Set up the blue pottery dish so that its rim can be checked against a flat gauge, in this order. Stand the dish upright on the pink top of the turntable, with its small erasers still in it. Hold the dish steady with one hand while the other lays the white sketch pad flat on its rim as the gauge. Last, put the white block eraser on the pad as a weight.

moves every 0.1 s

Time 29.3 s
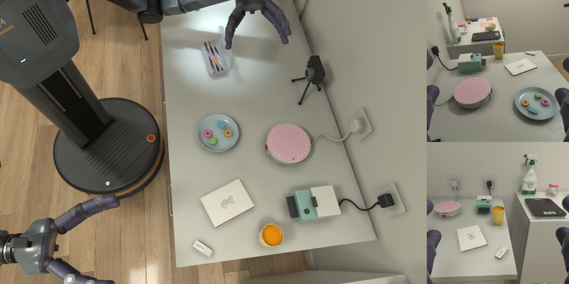C565 R443663266599508509509497400151t522413676i522587676m478587676r478413676e313709331 L533660412507520402401510495151t522588676i522412676m478412676r478588676e436697489

hold
Lt500502499i500498499m500498499r500502499
Lt500510494i500490495m500490495r500510495
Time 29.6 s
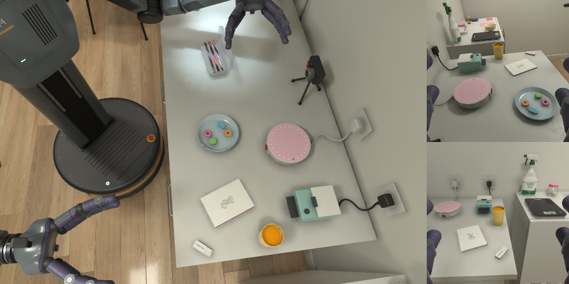C565 R443663266599508509509497400151t522413676i522587676m478587676r478413676e313709331 L533660412507520402401510495151t522589675i522411675m478411675r478589675e436697489

Lt500520488i500480489m500480489r500520489
R500500500 Lt500522483i500476485m500476485r500524485
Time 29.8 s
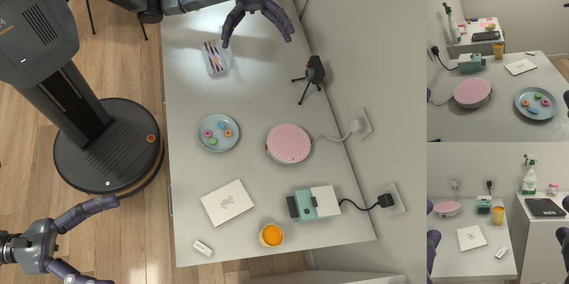C565 R443663266599508509509497400151t522413676i522587676m478587676r478413676e313709331 L533660412507520402401510495151t522603667i522398669m478398669r478602669e436697489

Lt500515487i500481487m500481487r500519487
Lt500508492
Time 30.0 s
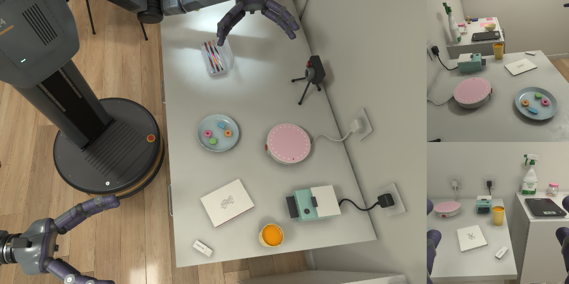C565 R443663266599508509509497400151t522413676i522587676m478587676r478413676e313709331 L533660412507520402401510495151t522613658i522386660m478386660r478614660e436697489

hold
hold
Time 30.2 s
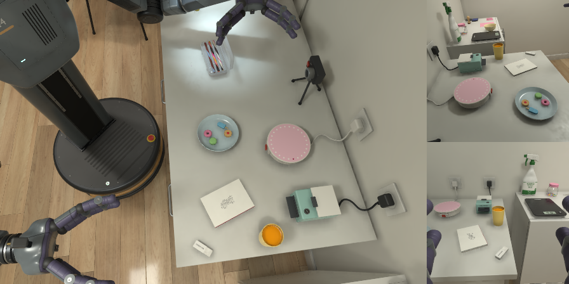C565 R443663266599508509509497400151t522413676i522587676m478587676r478413676e313709331 L533660412507520402401510495151t522615656i522385659m478385659r478615659e436697489

L499500498t500497503i500501501m500501501r500499501
L495503491503499501500t500494505i500506503m500506503r500494503
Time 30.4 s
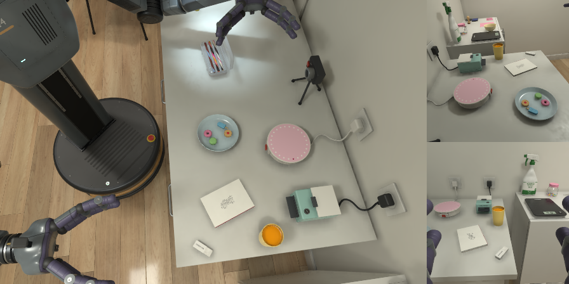C565 R443663266599508509509497400151t522413676i522587676m478587676r478413676e313709331 L532660411507521402401510495151t522613658i522385659m478385659r478615659e436697489

L490507483506497502500
L486513475509495503500t500500499i500501500m500501500r500500499
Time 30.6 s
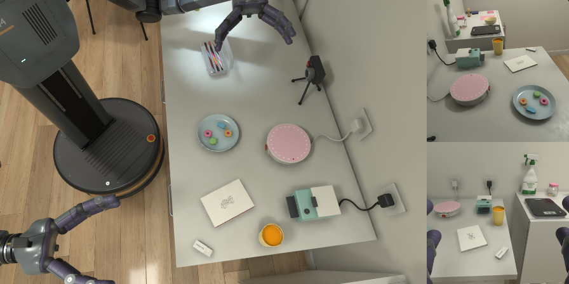C565 R443663266599508509509497400151t522413676i522587676m478587676r478413676e313709331 L531662408508525403401508494151t522610660i522389661m478389661r478611661e434697490

L483519468511494504500t500494503i500508505m500508505r500492505
L481524465512493504500t500499501i500501501m500501501r500498501
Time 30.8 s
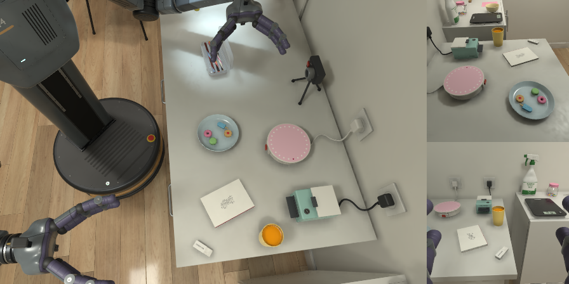C565 R443663266599508509509497400151t522413676i522587676m478587676r478413676e313709331 L527666401512533406401506489151t522609660i522390662m478390662r478610662e432697491

L480526464512493504500t500496502i500510505m500510505r500490505
L479527463512494504500t500502499i500498498m500498498r500502498e497497506
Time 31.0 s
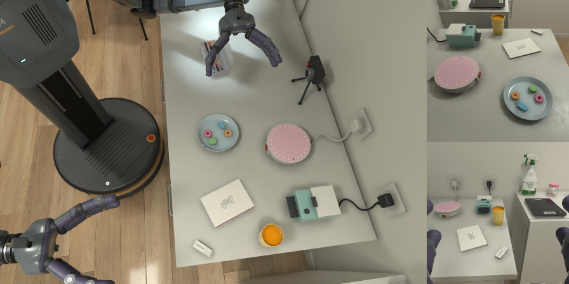C565 R443663266599508509509497400151t522413676i522587676m478587676r478413676e313709331 L522674391517544412401504483151t522606662i522396665m478396665r478604665e430697494

L478527462512494504500t500502500e503497503
L478527463511494504500e507495502
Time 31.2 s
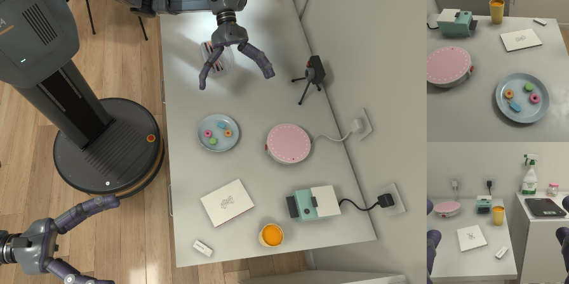C565 R443663266599508509509497400151t522413676i522587676m478587676r478413676e313709331 L517680382519553417402502479151t522609661i522392663m478392663r478607663e430696494

L479527464511494504500r500502499e511495501
L479527464510495504500e514496496
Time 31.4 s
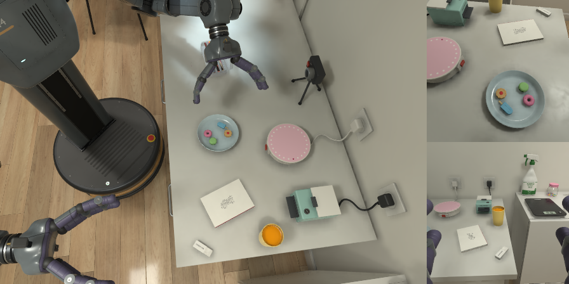C565 R443663266599508509509497400151t522413676i522587676m478587676r478413676e313709331 L514685376521558421403501475151t522609662i522392662m478392662r478608662e432695495

L479529465510495504500e515498492
L481532468509496503500e513500489
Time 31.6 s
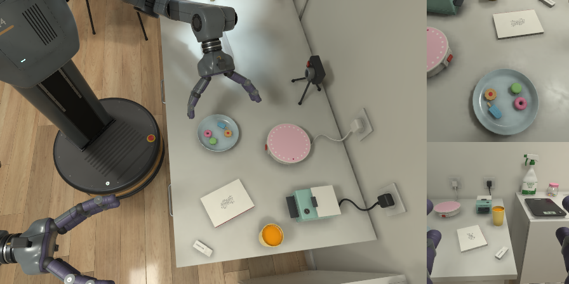C565 R443663266599508509509497400151t522413676i522587676m478587676r478413676e313709331 L508694367522566428404500471151t522609662i522392662m478392662r478609662e436694493

L483534472507497503500e508504487
L488534479505497502500e501506489
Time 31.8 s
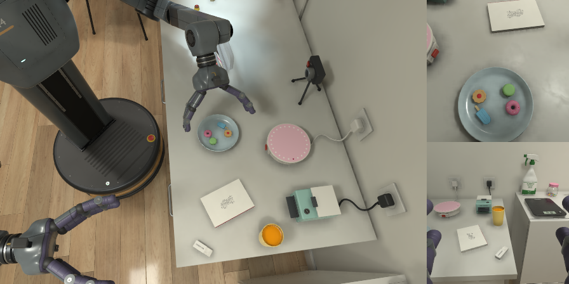C565 R443663266599508509509497400151t522413676i522587676m478587676r478413676e313709331 L505702361523570432405500468151t522609662i522392662m478392662r478609662e438695490

L492532486503499501500e496506493
L495527492
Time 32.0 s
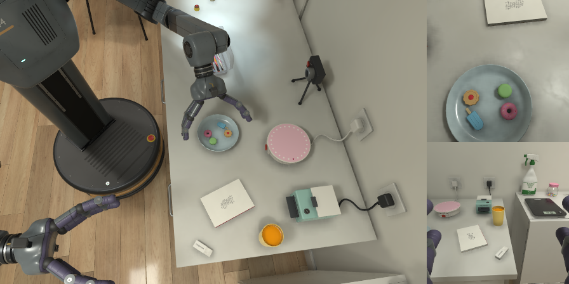C565 R443663266599508509509497400151t522413676i522587676m478587676r478413676e313709331 L503709358523571434405500468151t522609662i522392662m478392662r478609662e437697488

L497521497500500500500
L499511499
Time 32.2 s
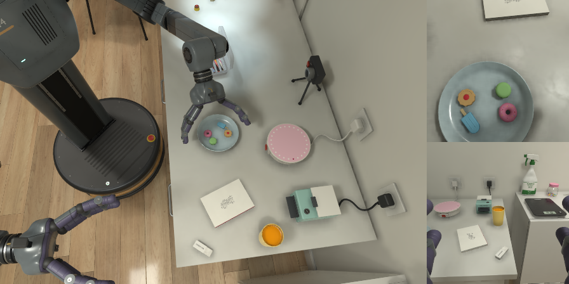C565 R443663266599508509509497400151t522413676i522587676m478587676r478413676e313709331 L503712358523571434405500468151t522609662i522392662m478392662r478609662e435697489

L500503500
hold
hold
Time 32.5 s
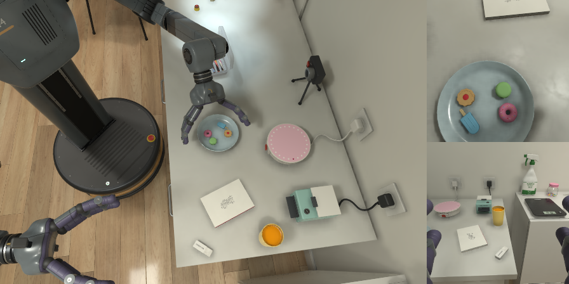C565 R443663266599508509509497400151t522413676i522587676m478587676r478413676e313709331 L503713358523571434405500468151t522609662i522392662m478392662r478609662e435697489

L503507503t500490507i500509506m500509506r500491506
L507514506t500486510i500512509m500512509r500488509
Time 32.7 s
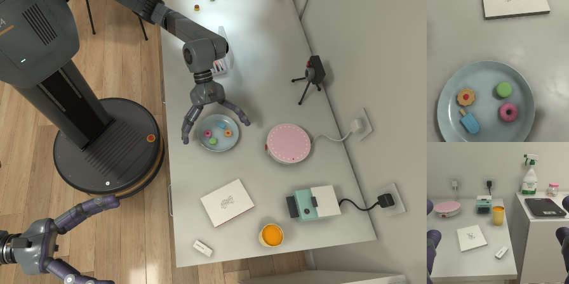C565 R443663266599508509509497400151t522413676i522587676m478587676r478413676e313709331 L503714358523571434405500468151t522606664i522393663m478393663r478607663e435697489

L508516506t500487509i500512509m500512509r500488509
L507515505t500491506i500512508m500512508r500488508e494502501
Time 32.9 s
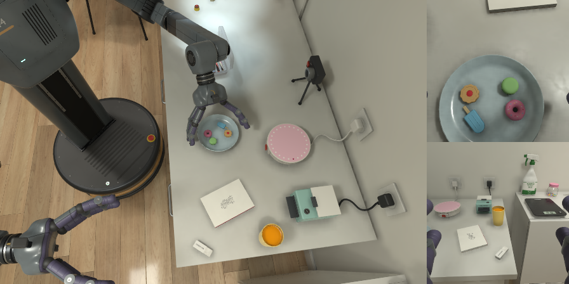C565 R443663266599508509509497400151t522413676i522587676m478587676r478413676e313709331 L505718360523571434405500468151t522596671i522402670m478402670r478599670e434697490

L504512504t500492505i500514506m500514506r500486506e494503500
L501510502t500493503i500514504m500514504r500486504
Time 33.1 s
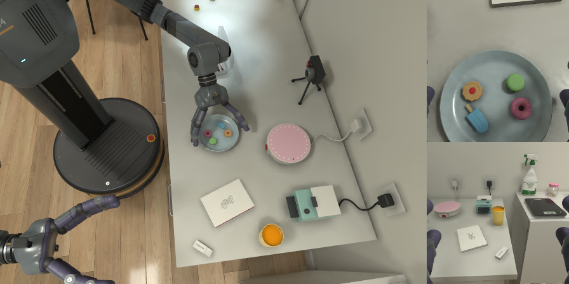C565 R443663266599508509509497400151t522413676i522587676m478587676r478413676e313709331 L506720361523571433405500468151t522592673i522407673m478407673r478593673e432698490

L500506501t500493502i500511502m500511502r500488502
L500503500t500494501i500513501m500513501r500488501
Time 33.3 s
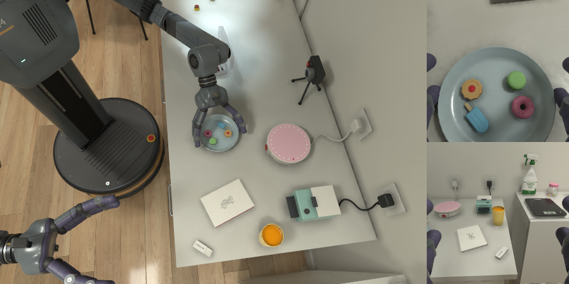C565 R443663266599508509509497400151t522413676i522587676m478587676r478413676e313709331 L506723361523571433405500468149t522586676i522418676m478417676r478582676e432698490

Lt500494500i500512500m500500501r500499500
Lt500494500i500510500m500499501r500501501
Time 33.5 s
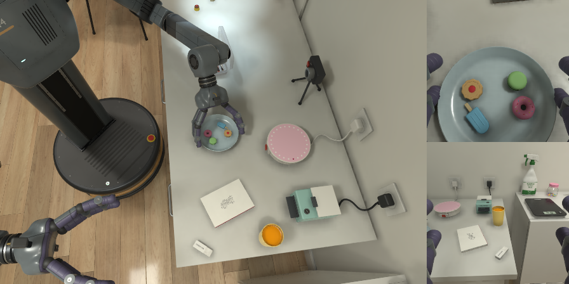C565 R443663266599508509509497400151t522413676i522587676m478587676r478413676e313709331 L506723361523571433405500468136t522582676i522426676m478418675r478582675e432698490

Lt500491500i500504500
Lt500491500i500502500
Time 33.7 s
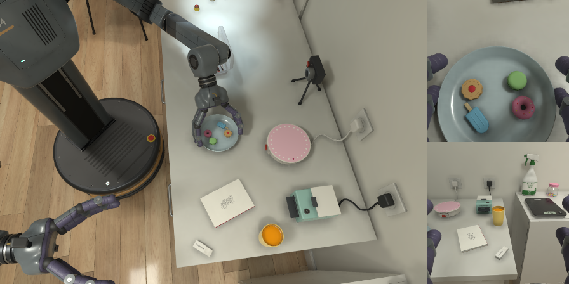C565 R443663266599508509509497400151t522413676i522587676m478587676r478413676e313709331 L506723361523571434405500468127t522577676i522430676m478416676r478583676e432698490

Lt500493500i500501500
Lt500503501i500506501m500507502r500492502
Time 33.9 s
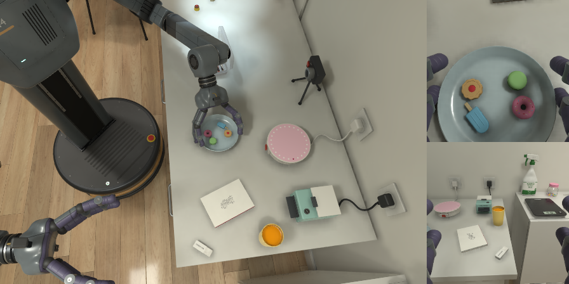C565 R443663266599508509509497400151t522413676i522587676m478587676r478413676e313709331 L506723361523571434405500468121t522571676i522431676m478416676r478583676e432698490

Lt500499502i500515502m500516504r500484504
Lt500491502i500523501m500525505r500475504
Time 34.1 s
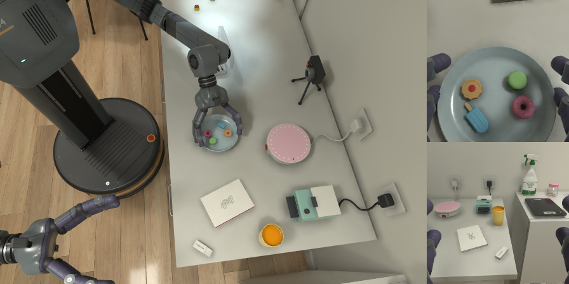C565 R443663266599508509509497400151t522413676i522587676m478587676r478413676e313709331 L506723361523571434405500468121t522574677i522434677m478418676r478582676e432698490

L500497500t500489501i500519500m500525504r500475504
L500492500m500525504r500475504
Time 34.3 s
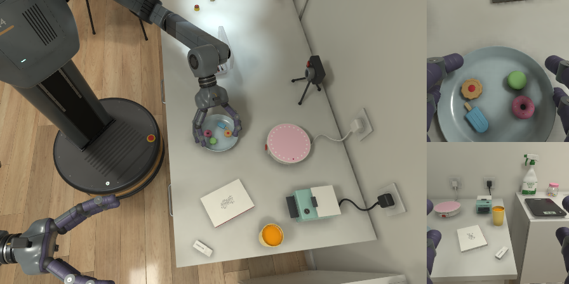C565 R443663266599508509509497400151t522413676i522587676m478587676r478413676e313709331 L506723361523571434405500468094t522565679i522452677m478419677r478580677e432698490

L500484500
L500481500
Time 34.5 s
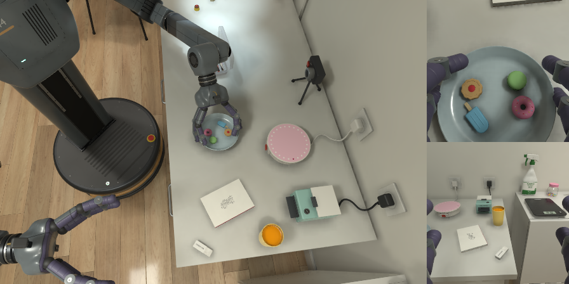C565 R443663266599508509509497400151t522413676i522587676m478587676r478413676e313709331 L506719361523571433405500468088t522562679i522455677m478419677r478580677e433697490

L500487500
Li500499500m500524504r500477504
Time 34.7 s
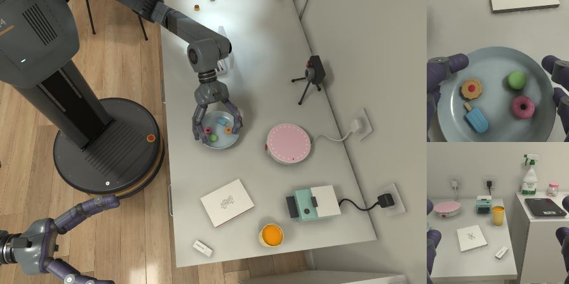C565 R443663266599508509509497400151t522413676i522587676m478587676r478413676e313709331 L506716361523571433405500468088t522562679i522455677m478419677r478580677e434697490

Lt500506497i500476499m500512499r500489499
Lm500514499r500487499
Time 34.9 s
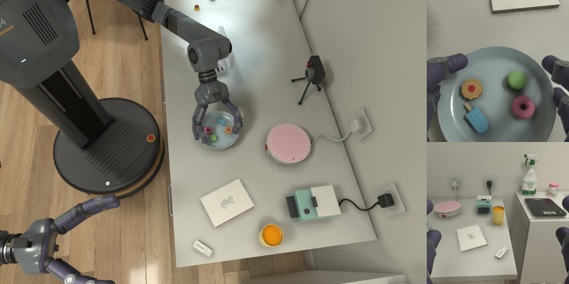C565 R443663266599508509509497400151t522413676i522587676m478587676r478413676e313709331 L506716361523571433405500468089t522563678i522454677m478419676r478580677e435697490

Lm500519499r500483499
Lm500521500r500481500
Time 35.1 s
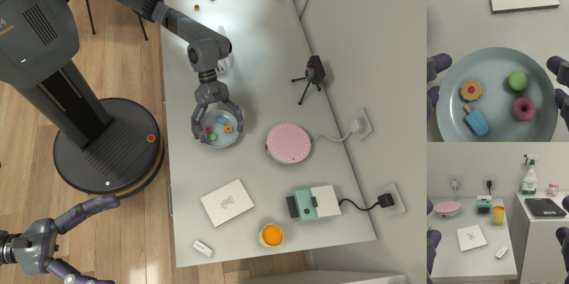C565 R443663266599508509509497400151t522413676i522587676m478587676r478413676e313709331 L506716361523571433405500468115t522568676i522433677m478420673r478580673e435697490

Lm500522501r500479501
Lm500523502r500477502
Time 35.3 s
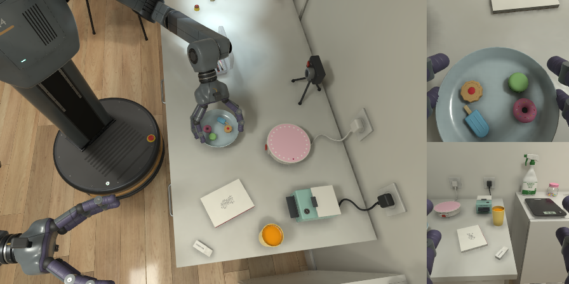C565 R443663266599508509509497400151t522413676i522587676m478587676r478413676e313709331 L506716361523571433405500468117t522568676i522432676m478421672r478579672e435697490

L502498500m500525503r500475503
L507492499m500527504r500473504e506500494
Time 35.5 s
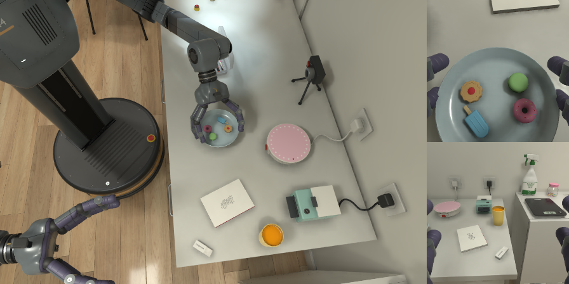C565 R443663266599508509509497400151t522413676i522587676m478587676r478413676e313709331 L506716361523571433405500468117t522568676i522432676m478421672r478579672e435697490

L515487498m500529504r500471504e512499490
L524487496501501501500m500531505r500469505e519497486
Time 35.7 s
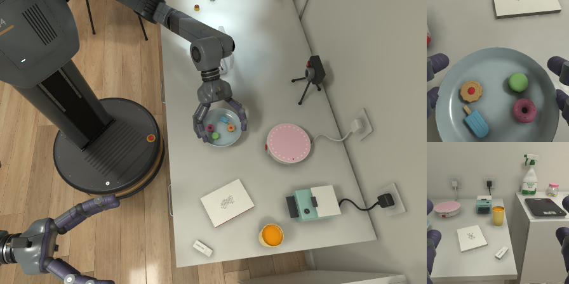C565 R443663266599508509509497400151t522413676i522587676m478587676r478413676e313709331 L510713360523571433405500468117t522568676i522432676m478421672r478579672e437697488

L532488495m500533505r500467505e523496483
L538489494500501500500m500535505r500465505e525496480
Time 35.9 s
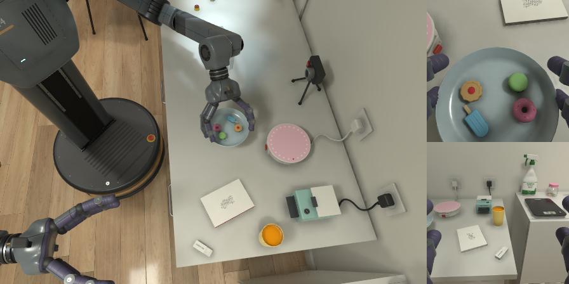C565 R443663266599508509509497400151t522413676i522587676m478587676r478413676e313709331 L515711359522572434405499469117t522568676i522432676m478421673r478579672e442696484

L542490493500502499500m500537504r500463505e525495478
L542492492m500540504r500461504e525493477
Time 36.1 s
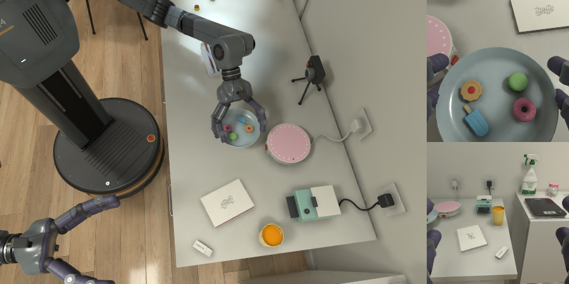C565 R443663266599508509509497400151t522413676i522587676m478587676r478413676e313709331 L526709358521572433405500470118t522568676i522432676m478421673r478579673e448695479

L542493492500501500500m500541504r500459504e524492477
L542495493m500543503r500457503e522492475
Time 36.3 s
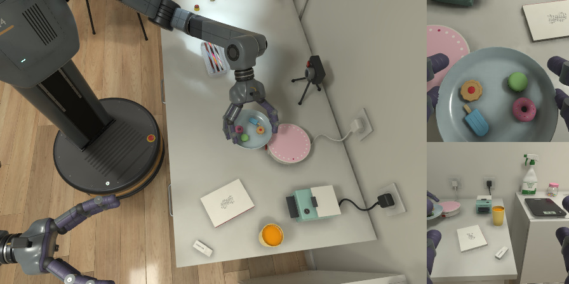C565 R443663266599508509509497400151t522413676i522587676m478587676r478413676e313709331 L536707356520572433404499471118t522568676i522432676m478421674r478579674e454693474

L542496492m500545503r500455503e521491475
L542498492500501499500m500547502r500453502e521489474
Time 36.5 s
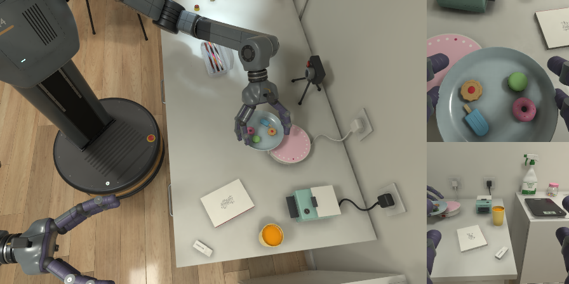C565 R443663266599508509509497400151t522413676i522587676m478587676r478413676e313709331 L545707354519572433404499472118t522568676i522432676m478421674r478579674e459691468

L540499492m500549502r500451502e519488475
L536501493m500551501r500450501e516488477
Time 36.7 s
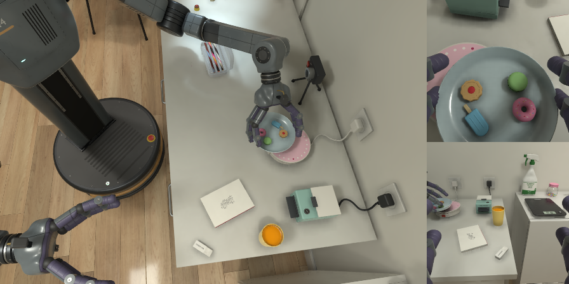C565 R443663266599508509509497400151t522413676i522587676m478587676r478413676e313709331 L555707352518572433404499473118t522568676i522432676m478421674r478578674e464688462

L530504494500500500500m500553501r500448501e513490480
L523508496m500554500r500446500e509493484
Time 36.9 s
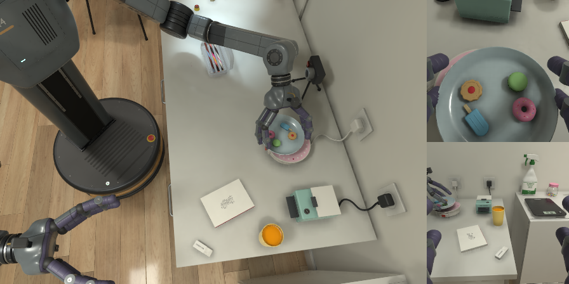C565 R443663266599508509509497400151t522413676i522587676m478587676r478413676e313709331 L562708351518572433404499474118t522568676i522432676m478422674r478578674e467685457

L515511497m500555500
L507511499r500445500
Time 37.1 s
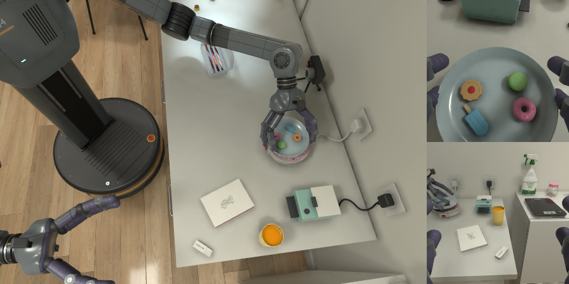C565 R443663266599508509509497400151t522413676i522587676m478587676r478413676e313709331 L565710350517572433404499474118t522568676i522432676m478422674r478578674e468684454

L502508500
L500504500
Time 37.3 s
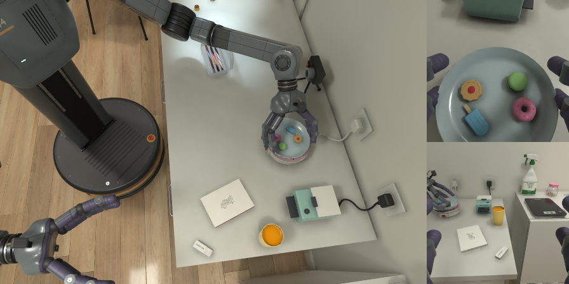C565 R443663266599508509509497400151t522413676i522587676m478587676r478413676e313709331 L566712350518572433404499474118t522568676i522432676m478422674r478578674e468684454

L500501500
hold
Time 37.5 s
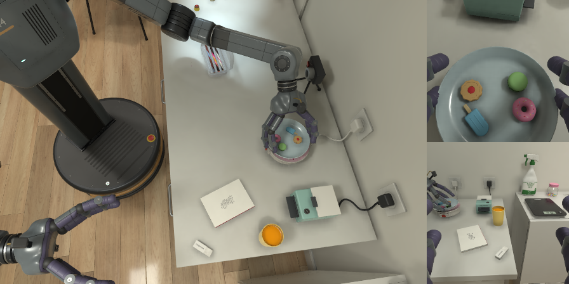C565 R443663266599508509509497400151t522413676i522587676m478587676r478413676e313709331 L566713350518572433404499473118t522568676i522432676m478422674r478578674e468684454

hold
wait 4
Rt500505500i500495500m500495500r500505500 L500500500t500509501i500491500m500548504r500452504
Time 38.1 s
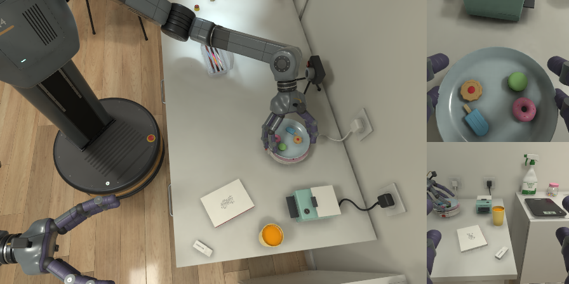C565 R443663266599508509509497400151t522413676i522587676m478587676r478413676e313709331 L566713350518572433404499473118t522569676i522431676m478422674r478578674e468684454

Rt500512500i500488500m500488500r500512500 L500501500t500514501i500483500m500539509r500461509
Rt500511500i500489500m500489500r500511500 Lt500520497i500477496m500527509r500473509
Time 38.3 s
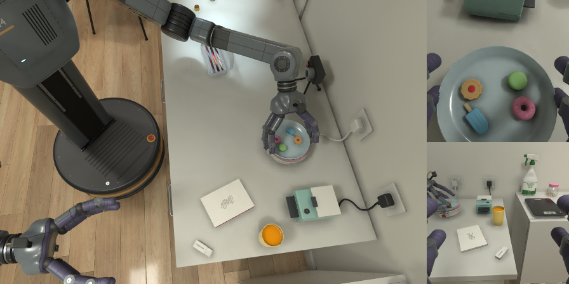C565 R443663266599508509509497400137t522422676i522578676m478578676r478422676e313709331 L566713350518572433404500473143t522580676i522418676m478420676r478580676e468684454

Rt500509499i500489499m500489499r500511499 Lt500523491i500476490m500514505r500486505
Rt500506500i500489500m500489500r500511500 L499502500t500522489i500480488m500506500r500495500
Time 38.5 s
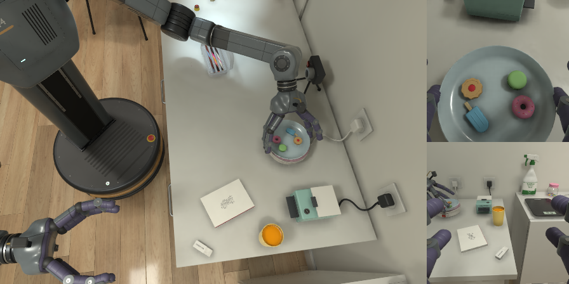C565 R443663266599508509509497400125t522427676i522572676m478572676r478428676e313709331 L566712350519572433404500473151t522596670i522404670m478419677r478581677e468684454

R501499501t500505500i500489500m500489500r500511500 L500501500m500501498r500500498
R505492505t500506500i500488500m500488500r500512500 L500491500t500507496m500497497r500505497
